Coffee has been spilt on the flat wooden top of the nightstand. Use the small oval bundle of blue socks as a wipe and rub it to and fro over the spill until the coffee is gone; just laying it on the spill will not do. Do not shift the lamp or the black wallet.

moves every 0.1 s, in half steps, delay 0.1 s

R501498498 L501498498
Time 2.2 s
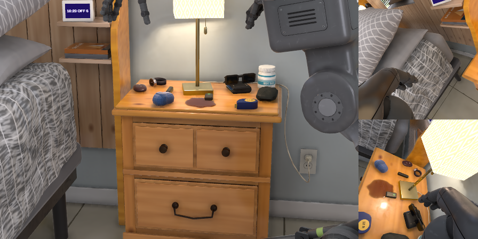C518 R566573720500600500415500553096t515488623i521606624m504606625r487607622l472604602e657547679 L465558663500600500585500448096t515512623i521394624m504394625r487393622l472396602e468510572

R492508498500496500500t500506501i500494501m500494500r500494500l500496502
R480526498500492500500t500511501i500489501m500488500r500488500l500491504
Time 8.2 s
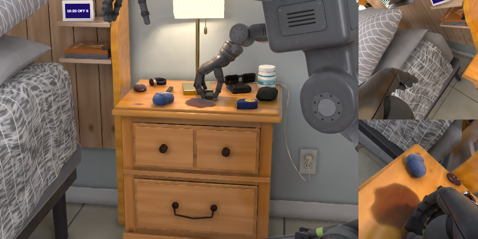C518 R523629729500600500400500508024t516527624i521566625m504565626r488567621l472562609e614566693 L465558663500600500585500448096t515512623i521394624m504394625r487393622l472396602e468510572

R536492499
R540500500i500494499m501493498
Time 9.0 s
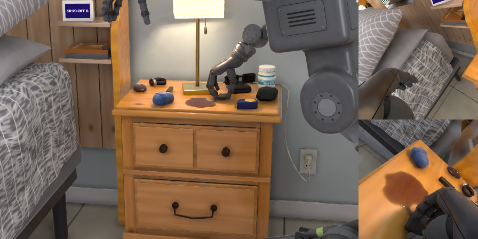C518 R533631729500600500400500508024t516526624i521566625m504564626r488566621l472562609e623563693 L465558663500600500585500448096t515512623i521394624m504394625r487393622l472396602e468510572

hold
R501490498
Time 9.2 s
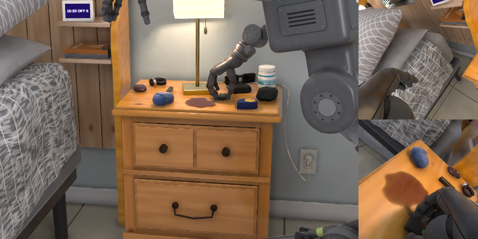C518 R533631729500600500400500508024t516526624i521566625m504564626r488566621l472562609e623563693 L465558663500600500585500448096t515512623i521394624m504394625r487393622l472396602e468510572

R501484496
R503478497
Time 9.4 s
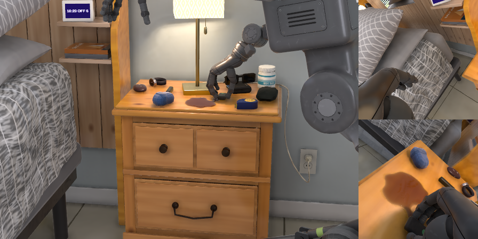C518 R533630729500600500400500508024t516526624i521566625m504564626r488566621l472562609e623562693 L465558663500600500585500448096t515512623i521394624m504394625r487393622l472396602e468510572

R508480494
R518484491
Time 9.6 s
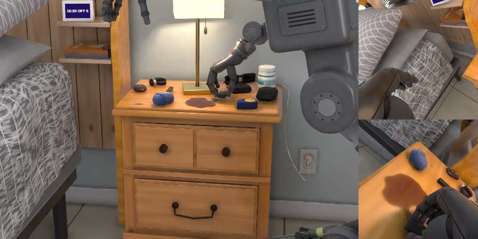C518 R534628729500600500400500508024t516526624i521566625m504564626r488566621l472562609e624561693 L465558663500600500585500448096t515512623i521394624m504394625r487393622l472396602e468510572

R528492484
R538496481t499513497
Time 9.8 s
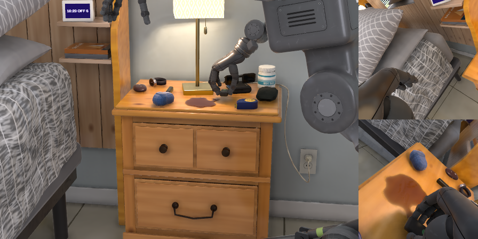C518 R536627728500600500400500508024t516526624i521566625m504564626r488566621l472562609e626560693 L465558663500600500585500448096t515512623i521394624m504394625r487393622l472396602e468510572

R540500479
R533508483
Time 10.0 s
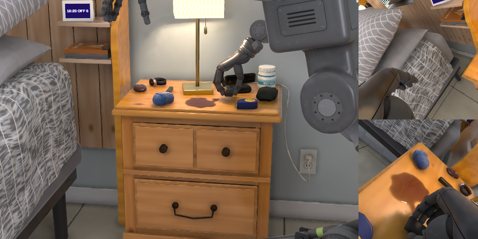C518 R540627726500600500400500508024t515526624i521566625m504564626r488566621l472562609e630558693 L466558663500600500585500448096t515512623i521394624m504394625r487393622l472396602e468510572

R523514486
R513516492
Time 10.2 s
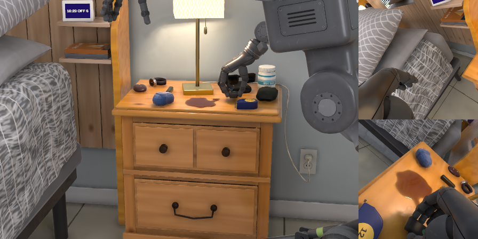C518 R543628725500600500400500508024t515526624i521566625m504564626r488566621l472562609e633556693 L466558663500600500585500448096t515512623i521394624m504394625r487393622l472396602e468510572

R506514496
R501508498
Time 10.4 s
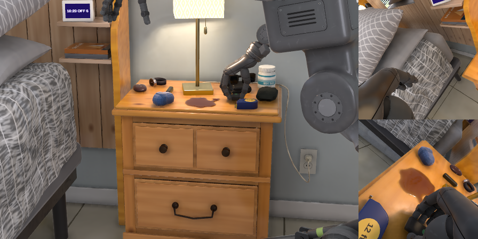C518 R544630724500600500400500508024t515526624i521566625m504564626r488566621l472562609e634556692 L465558663500600500585500448096t515512623i521394624m504394625r487393622l472396602e468510572

hold
hold
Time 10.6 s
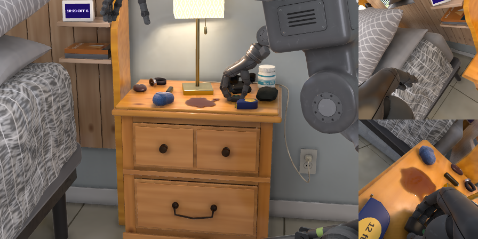C518 R544631724500600500400500508024t515526624i521566625m504564626r488566621l472562609e634556692 L465558663500600500585500448096t515512623i521394624m504394625r487393622l472396602e468510572

hold
Rt500506499i500497500m500496499
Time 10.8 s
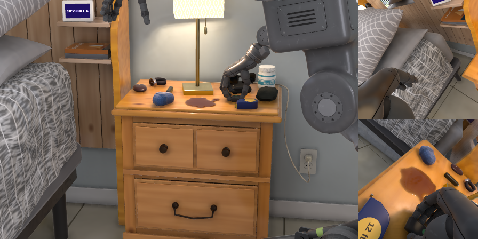C518 R544631724500600500400500508024t515526624i521566625m504564626r488566621l472562609e634557692 L465558663500600500585500448096t515512623i521394624m504394625r487393622l472396602e468510572

Rt501500500i500499500m500499500
R501496498t500499500i500501500m500501500r500501500l500501500
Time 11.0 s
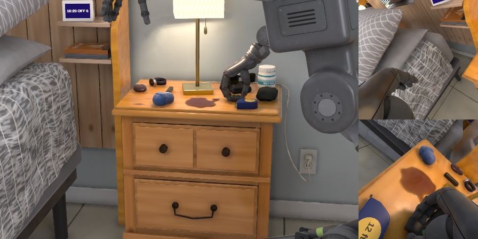C518 R544631724500600500400500508024t515526624i521566625m504564626r488566621l472562609e634557692 L466558663500600500585500448096t515512623i521394624m504394625r487393622l472396602e468510572

Rt500499500i500502500m500502500r500502500l500502500
Rt500499500i500503500m500503500r500503500l500503500
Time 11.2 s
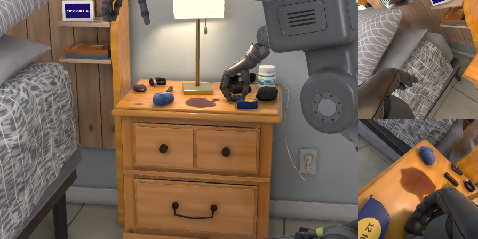C518 R544630724500600500400500508027t515524625i521566625m504565626r488567621l472562609e634556692 L466558663500600500585500448096t515512623i521394624m504394625r487393622l472396602e468510572

Rt500498500i500503500m500503500r500504500l500504500
Rt500492500i500508500m500510500r500509500l500511500
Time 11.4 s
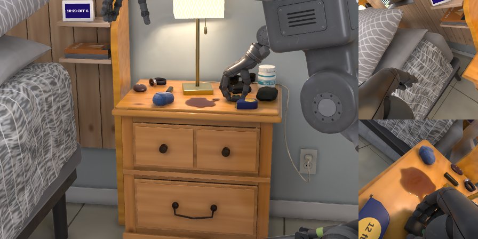C518 R544630724500600500400500508029t515524624i521568625m504567626r488569621l472564609e634556692 L466558663500600500585500448096t515512623i521394624m504394625r487393622l472396602e468510572

Rt500487500i500513500m500514499r500514501l499517501
Rt500484500i500517500m500517499r500516501l498522500
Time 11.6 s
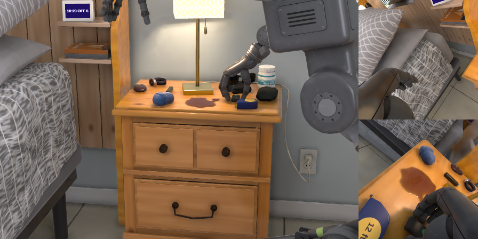C518 R544630724500600500400500508038t515520625i521573625m504572626r488574621l472570609e634556692 L466558663500600500585500448096t515512623i521394624m504394625r487393622l472396602e468510572

R501498498t500482500i500518500m500518499r500518500l500520498
Rt500482500i500517500m500518500r500518500l501516495
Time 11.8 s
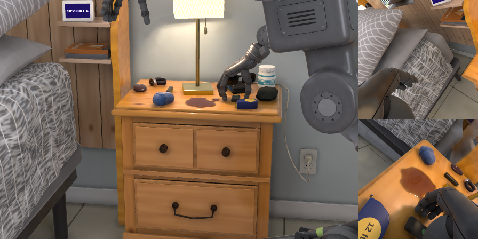C518 R544630724500600500400500508059t515510625i521584626m504583625r488585622l470585610e634556692 L466558663500600500585500448096t515512623i521394624m504394625r487393622l472396602e468510572

Rt500485500i500515500m500516500r500516500l502513495
Rr500508500
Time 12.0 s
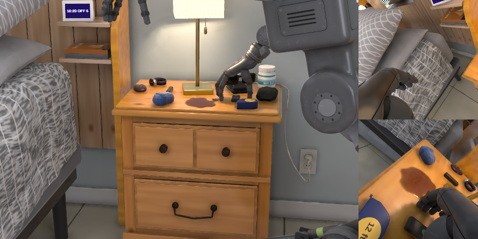C518 R544630724500600500400500508083t515498625i521595626m504595626r487597622l472594607e634556692 L466558663500600500585500448096t515512623i521394624m504394625r487393622l472396602e468510572

hold
R501484498
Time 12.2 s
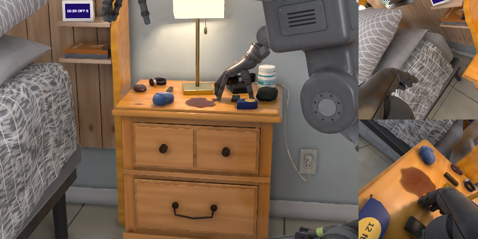C518 R544630724500600500400500508094t515492624i521602625m504601626r487602622l473599605e634556692 L466558663500600500585500448096t515512623i521394624m504394625r487393622l472396602e468510572

R499462497
R484442497500502500500
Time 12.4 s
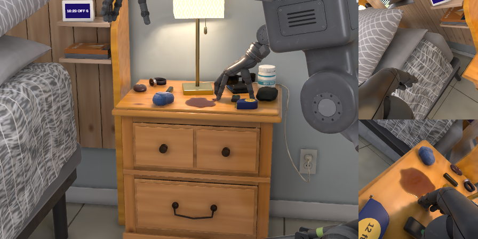C518 R544629724500600500400500508095t515492624i521602626m504602625r487602622l473600605e634556692 L466558663500600500585500448096t515512623i521394624m504394625r487393622l472396602e468510572

R463434492
R448442492500510500500
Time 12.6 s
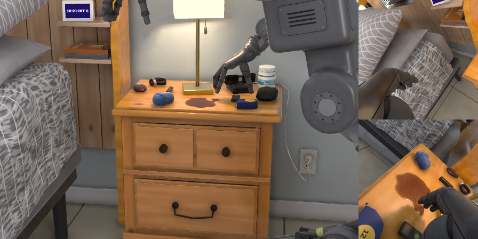C518 R542622724500600500400500509095t515492624i521602626m504602625r487602622l473600605e635553693 L466558663500600500585500448096t515512623i521394624m504394625r487393622l472396602e468510572

R444466490500524500500
R434486489500536500500
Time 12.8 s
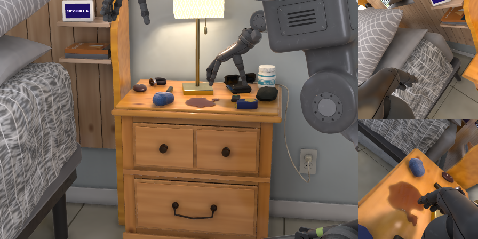C518 R536617723500600500401500514095t515492624i521602626m504602625r487602622l473600605e633553695 L465558663500600500585500448096t515512623i521394624m504394625r487393622l472396602e468510572

R416490488500538500500
R400486485500540500500
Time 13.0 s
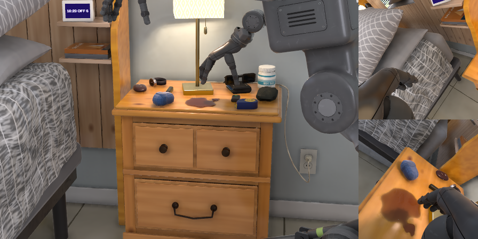C518 R529616722500600500404500527095t515492624i521602626m504602625r487602622l473600605e628557694 L466558663500600500585500448096t515512623i521394624m504394625r487393622l472396602e468510572

R394486485502540501500
R394486485502540501500
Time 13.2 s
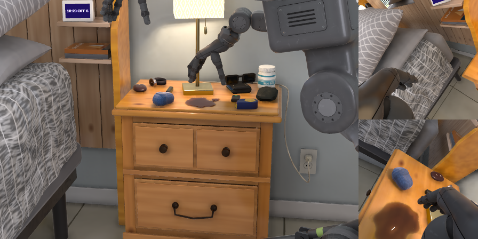C518 R518615721500600499409501541095t515492624i521602626m504602625r487602622l473600605e619564693 L466558663500600500585500448096t515512623i521394624m504394625r487393622l472396602e468510572

R398488484502538501500
R398486484502538501500
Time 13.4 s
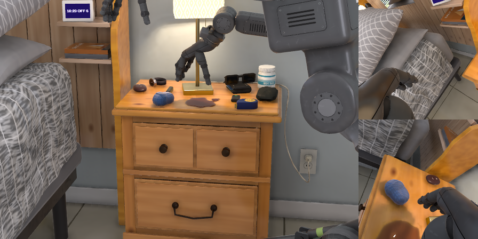C518 R507614719500600499415500553095t515492624i521602626m504602625r487602622l473600605e608570690 L465558663500600500585500448096t515512623i521394624m504394625r487393622l472396602e468510572

R400488485502538501500
R412488486502534501500
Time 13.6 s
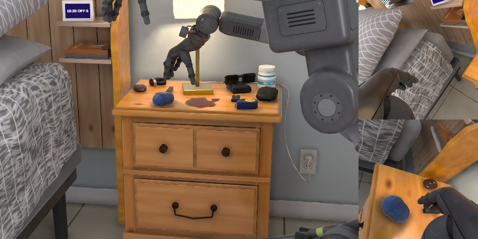C518 R496613718500600499423500564095t515492624i521602626m504602625r487602622l473600605e595574688 L465558663500600500585500448096t515512623i521394624m504394625r487393622l472396602e468510572

R432492489502526501500
R460494493502516501500
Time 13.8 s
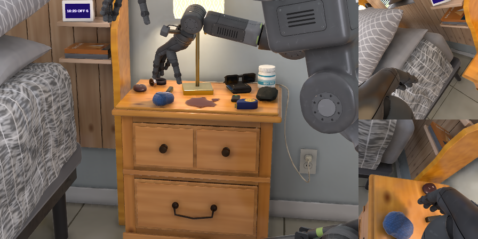C518 R487612717500600500432500573095t515492624i521602626m504602625r487602622l473600605e583575684 L465558663500600500585500448096t515512623i521394624m504394625r487393622l472396602e468510572

R484496497
hold
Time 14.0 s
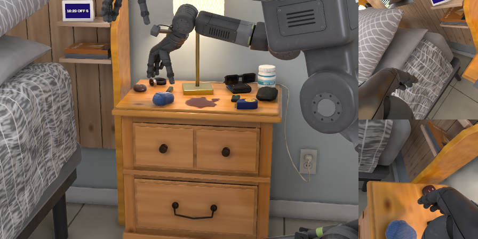C518 R484612716500600500435500576095t515492624i521602626m504602625r487602622l473600605e577575682 L465558663500600500585500448096t515512623i521394624m504394625r487393622l472396602e468510572

hold
hold
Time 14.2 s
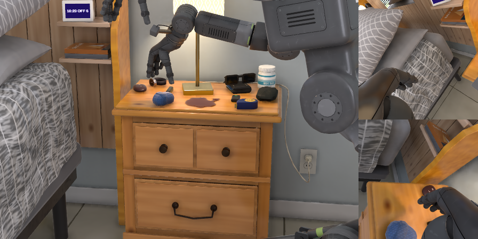C518 R484612716500600500435500576095t515492624i521602626m504602625r487602622l473600605e577575682 L466558663500600500585500448096t515512623i521394624m504394625r487393622l472396602e468510572

R503516497500494500500t500503500m500498500r500498500l500497501
R506536496500490500500t500505500i500494500m500495500r500496500l500495502
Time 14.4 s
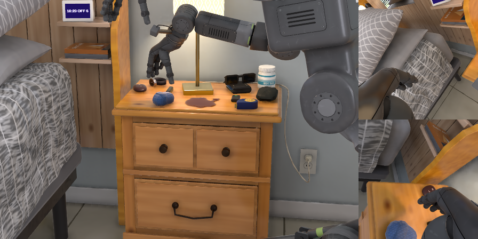C518 R484612716499600500435499576095t515492624i521602626m504602625r487602622l473600605e577575682 L466558663500600500585500448096t515512623i521394624m504394625r487393622l472396602e468510572

R508554496500490500500t500505500i500491500r500496500
R506558496500492500500t500504500i500497500m500495500r500496500
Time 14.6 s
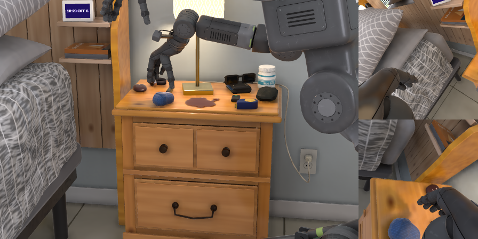C518 R484617716500600500432500573087t515496625i521598626m504599625r488599622l473593608e578576682 L466558663500600500585500448096t515512623i521394624m504394625r487393622l472396602e468510572

R501550496t500504500i500498499m500495500r500496500
R501536496t500505501i500499500m500499500r500496500l499503499
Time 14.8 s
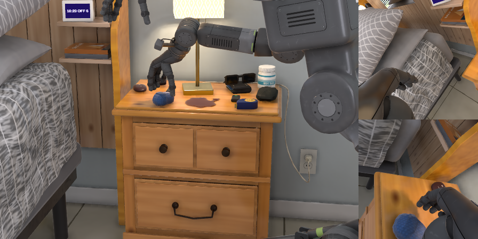C518 R485623716500600500430500571083t515498625i521595626m504596625r488597622l473591608e579577681 L466558663500600500585500448096t515512623i521394624m504394625r487393622l472396602e468510572

R501518498t500515501i500492501m500497500
Rt499500500i500501500m500499500
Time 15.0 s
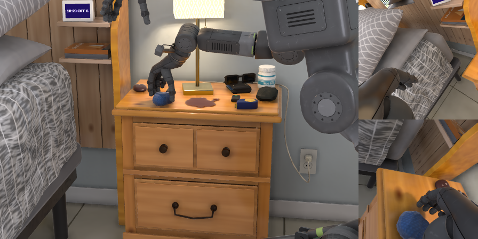C518 R485627716500600500430500571078t515502625i521593626m504594625r488594622l473592608e579578680 L465558663500600500585500448096t515512623i521394624m504394625r487393622l472396602e468510572

Rt500507500i500496500m500497500
Rt500493499i500502499m500499500
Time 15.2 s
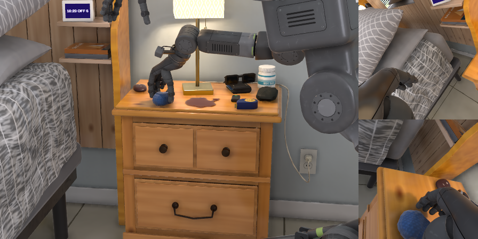C518 R485627716500600500430500571072t515506625i521592626m504593625r488594622l473594607e579578679 L466558663500600500585500448096t515512623i521394624m504394625r487393622l472396602e468510572

hold
Rt500499499i500498500m500495500r500495500l500495502
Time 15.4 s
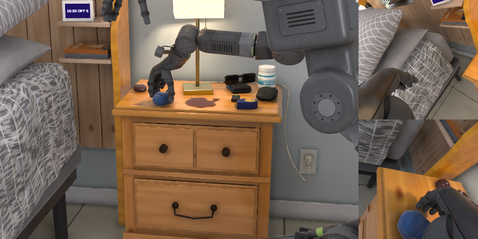C518 R485627716500600500430500571072t515505625i521591626m504592625r488594622l472594607e579578679 L466558663500600500585500448096t515512623i521394624m504394625r487393622l472396602e468510572

Rt500508500i500492500m500490500r500489500l500489502
R501498498t500511500i500488500m500488500r500489500l500488501
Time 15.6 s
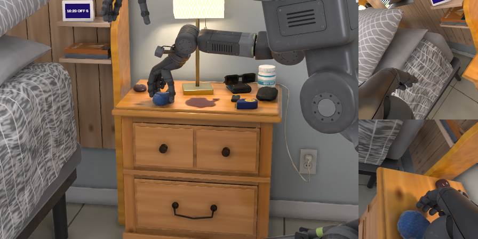C518 R485627716500600500430500571071t515504625i521590626m504590625r488591622l472592608e579578679 L465558663500600500585500448096t515512623i521394624m504394625r487393622l472396602e468510572

Rt500511500i500489500m500488500r500489500l500489500
Rt500509500i500489500m500488500r500488500l500490500
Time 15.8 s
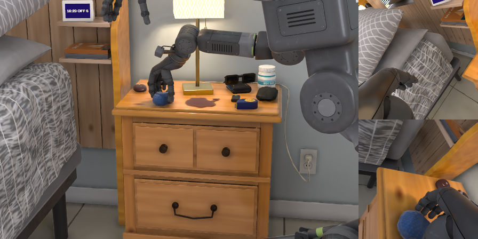C518 R485627716500600500430500571056t515511625i521582626m504582625r488583622l473582609e579578679 L465558663500600500585500448096t515512623i521394624m504394625r487393622l472396602e468510572

Rt500509500i500488500m500488500r500488500l500488500
Rt500509500i500488500m500489500r500488500l500490500
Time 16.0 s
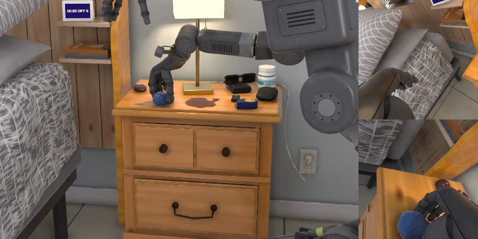C518 R485627716500600500430500571044t515517625i521576626m504574626r488576622l472576609e579578679 L466558663500600500585500448096t515512623i521394624m504394625r487393622l472396602e468510572

Rt500510500i500494500m500494500r500494500l500496500
Rt500501499m500499499r500494500l500496500
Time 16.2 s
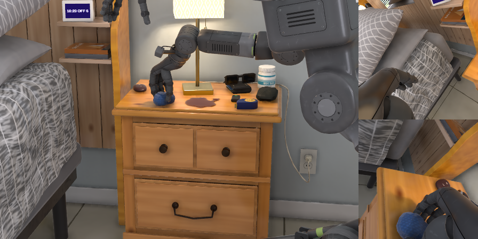C518 R485627716500600500430500571034t515520625i521569626m504568626r488569622l472569609e579578679 L466558663500600500585500448096t515512623i521394624m504394625r487393622l472396602e468510572

Rt501517496i500489497m500493498r500493500l500494500
Rt503532489i499480494m500488496r500492500l500493500
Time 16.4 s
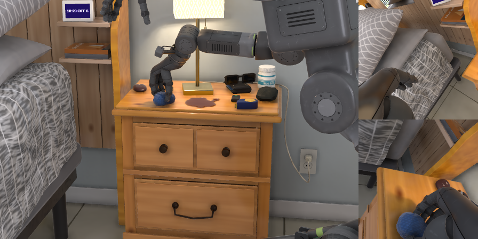C518 R485627716500600500430500571032t515522625i521569626m504568625r488566622l472568609e579578679 L466558663500600500585500448096t515512623i521394624m504394625r487393622l472396602e468510572

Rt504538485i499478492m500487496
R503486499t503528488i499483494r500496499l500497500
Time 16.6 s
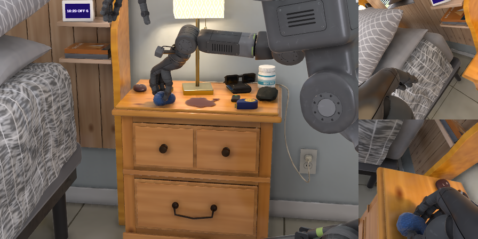C518 R485627716500600500430500571014t517533622i521562624m504563624r487562622l472563609e579578679 L466558663500600500585500448096t515512623i521394624m504394625r487393622l472396602e468510572

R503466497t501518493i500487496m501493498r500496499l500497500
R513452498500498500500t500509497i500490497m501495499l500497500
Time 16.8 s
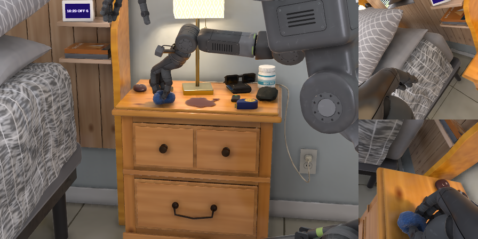C518 R485626716500600500430500571010t517537621i520562624m503562624r487560622l472561609e579578679 L465558663500600500585500448096t515512623i521394624m504394625r487393622l472396602e468510572

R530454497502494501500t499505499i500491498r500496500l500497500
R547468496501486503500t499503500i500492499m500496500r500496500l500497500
